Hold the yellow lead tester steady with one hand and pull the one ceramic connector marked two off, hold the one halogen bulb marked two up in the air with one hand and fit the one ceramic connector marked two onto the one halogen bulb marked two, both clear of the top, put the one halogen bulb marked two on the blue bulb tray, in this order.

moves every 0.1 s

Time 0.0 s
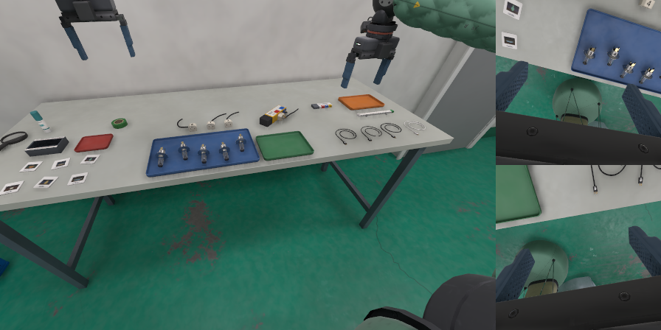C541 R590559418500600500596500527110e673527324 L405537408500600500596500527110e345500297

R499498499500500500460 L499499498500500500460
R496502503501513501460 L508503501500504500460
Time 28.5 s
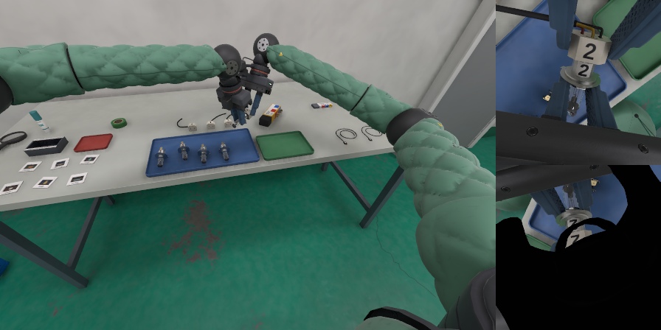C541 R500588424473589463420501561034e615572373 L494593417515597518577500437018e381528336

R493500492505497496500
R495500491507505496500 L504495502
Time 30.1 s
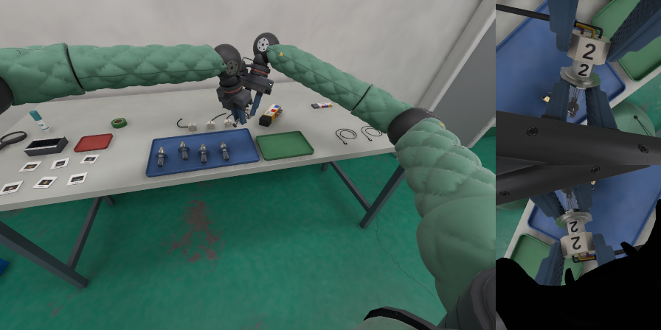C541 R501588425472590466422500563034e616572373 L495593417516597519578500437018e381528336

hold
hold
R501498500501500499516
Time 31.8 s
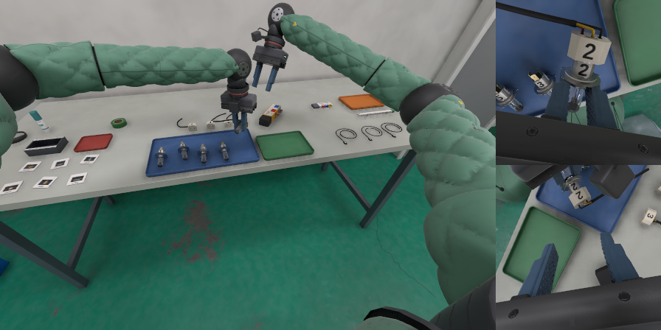C541 R513571438472590466422500563050e617556374 L494599414502600500593498465018e391527340

L500514493490485505500
L501522494492487504500
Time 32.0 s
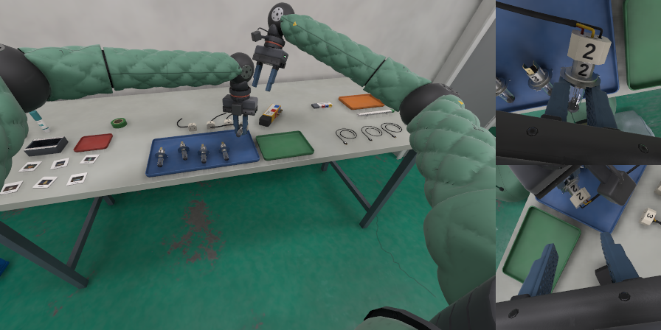C541 R513571438472590466422500563050e617556374 L495603412499600491597499477018e394528342

L500528496494491503500
L500531497496495501500e513522508
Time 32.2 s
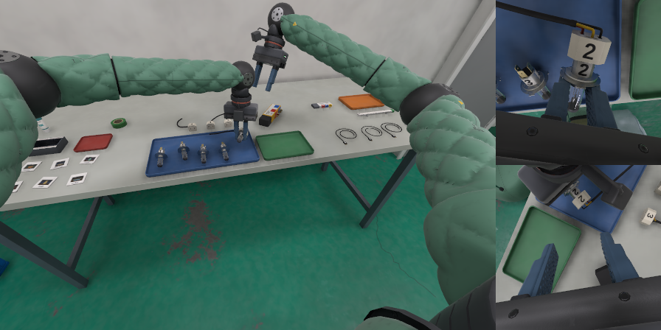C541 R512571438472590466422500563050e617556374 L495608412498599487598500482018e396532343

L500527498
L499518499
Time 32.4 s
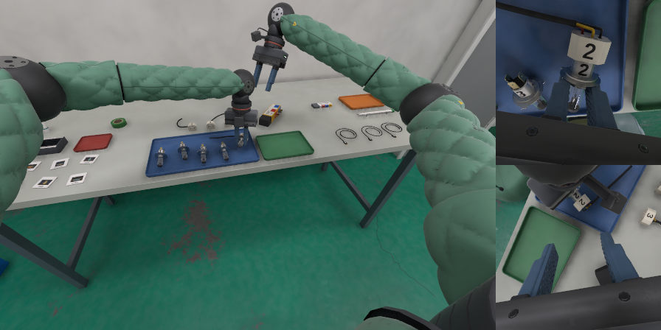C541 R512571438472590466422500563050e617556374 L495615412498599486599500484018e397534344

L499510498
L499502499
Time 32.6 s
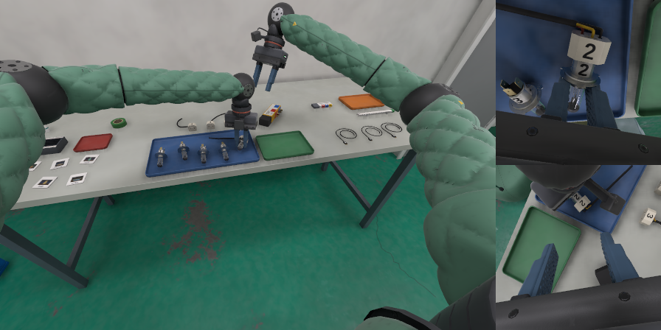C541 R512571438472590466422500563050e617556374 L495617411498599486599500484018e397536344

hold
hold
hold
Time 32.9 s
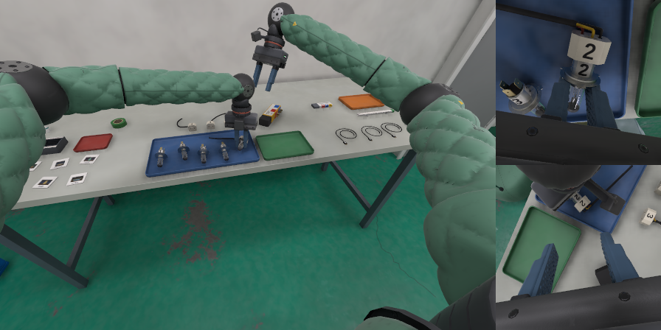C541 R512571438472590466422500563050e617556374 L495617412498599486599500484018e397536344

L500499499500500500515
hold
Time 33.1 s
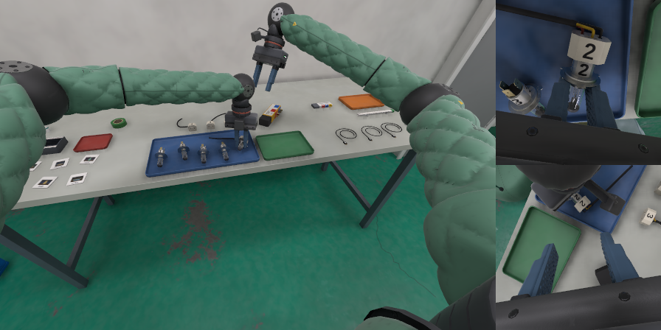C541 R512571438472590466422500563050e617556374 L495617412498599486599500484018e397536344

hold
hold
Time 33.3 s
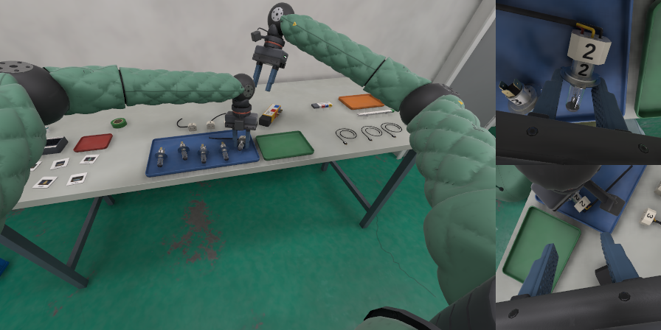C541 R512571438472590466422500563050e617556374 L495617412498599486599500484033e397536344

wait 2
L499493499
L499484499
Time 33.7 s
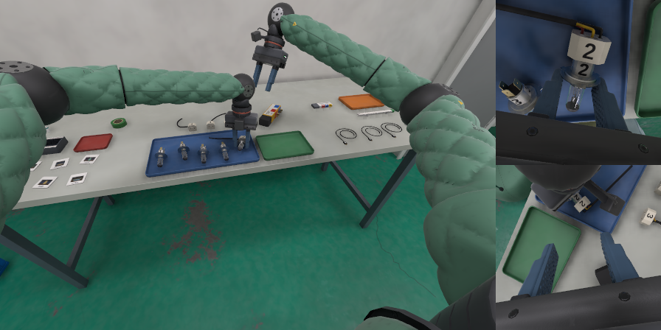C541 R512571438472590466422500563050e617556374 L495617412498599486599500484033e397536344

L499472498
L499463496e503485499
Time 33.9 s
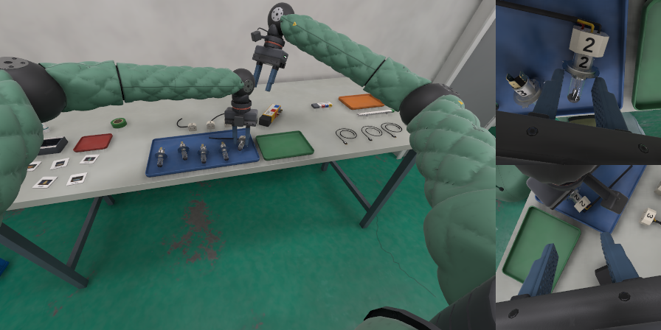C541 R512571438472590466422500563050e617556374 L495612412498599486599500484033e396534343

L499456493
L498450491
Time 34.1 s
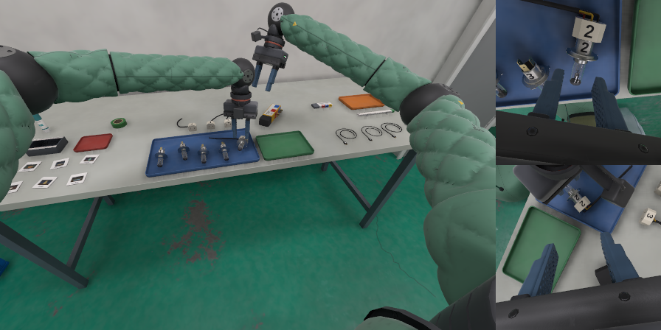C541 R512571438472590466422500563050e617556374 L495603411498599486599500484033e395529342

L498459491
L498477495
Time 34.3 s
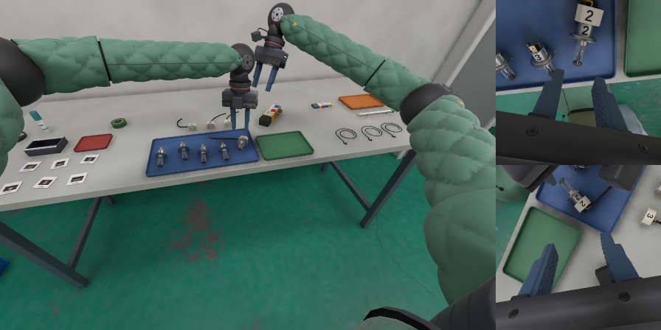C541 R512571438472590466422500563050e617556374 L494594409498599486599500484033e394524341

hold
hold
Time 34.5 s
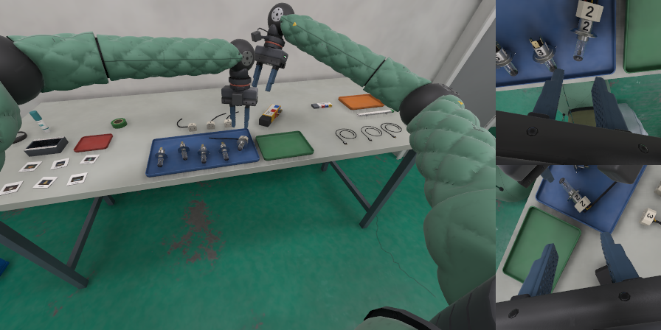C541 R512571438472590466422500563050e617556374 L494593409498599486599500484033e394524341

L500499499
hold
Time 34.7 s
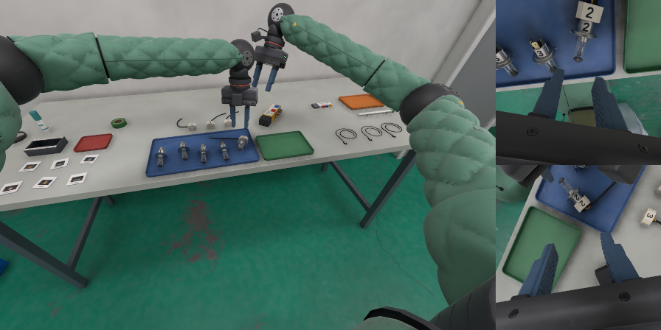C541 R512571438472590466422500563050e617556374 L494593409498599486599500484033e394524341

hold
hold
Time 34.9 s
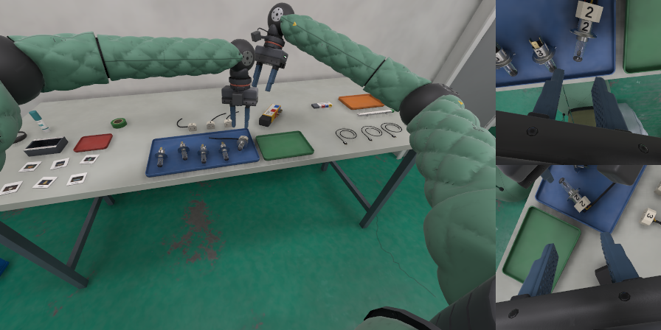C541 R512571438472590466422500563050e617556374 L494593409498599486599500484033e394524341

hold
hold
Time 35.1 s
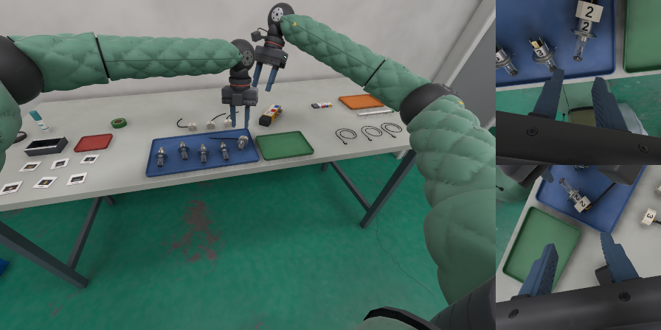C541 R512571438472590466422500563050e617556374 L494593409498599486599500484033e394524341

hold
hold
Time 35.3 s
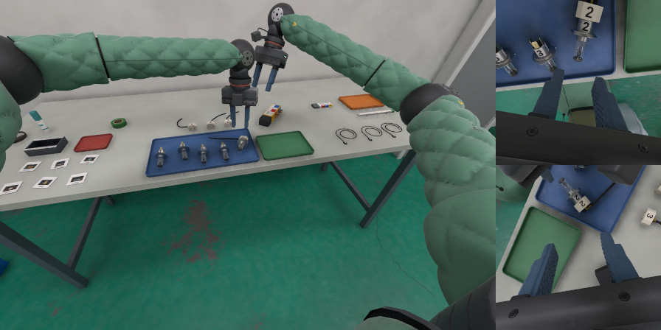C541 R512571438472590466422500563050e617556374 L494593409498599486599500484033e394524341

hold
hold
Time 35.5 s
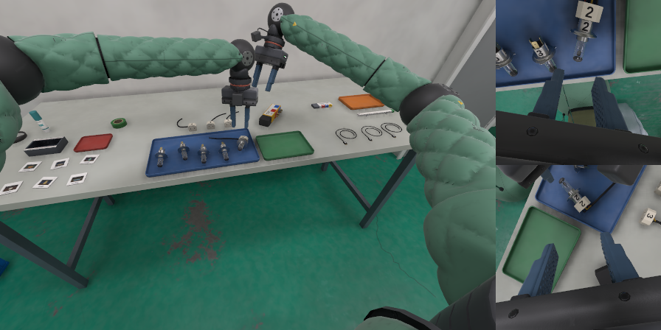C541 R512571438472590466422500563050e617556374 L494593409498599486599500484033e394524341

done
